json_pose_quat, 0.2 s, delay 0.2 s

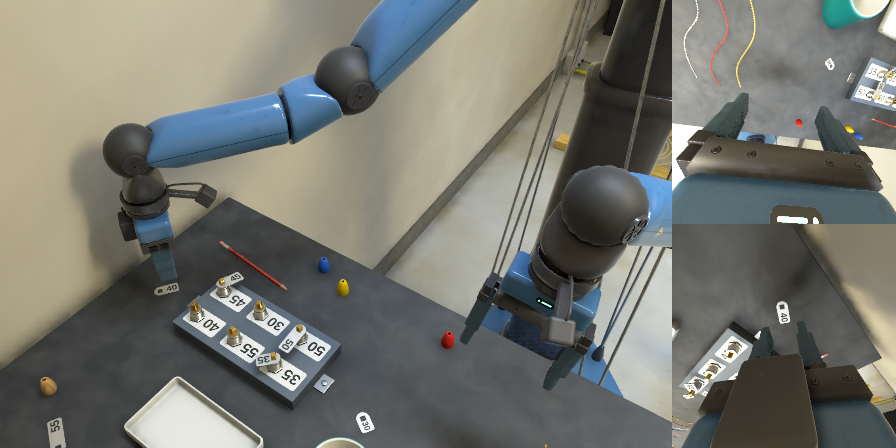R 483 -637 912, 0 0 -100, -71 -70 0, 36. L 519 -93 1027, 13 -16 -98, -12 -98 15, 94. Camera 968 -121 1602, -67 -29 -68, -40 92 0
{"right": {"position": [0.483, -0.637, 0.912], "rotation": [0.002, -0.922, 0.386, 0.000], "gripper": 0.036}, "left": {"position": [0.519, -0.093, 1.027], "rotation": [0.079, 0.993, -0.054, 0.072], "gripper": 0.094}}

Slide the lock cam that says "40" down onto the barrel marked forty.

{"right": {"position": [0.483, -0.636, 0.884], "rotation": [-0.001, -0.921, 0.389, 0.001]}, "left": {"position": [0.519, -0.092, 1.027]}}
